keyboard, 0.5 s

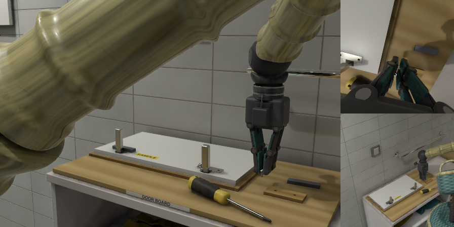R 208 275 773, 1 100 0, 84 -1 -55, 7. Camera 344, 0 21 98, 100 0 0

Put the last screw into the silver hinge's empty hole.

> a75 r5 w51 x7
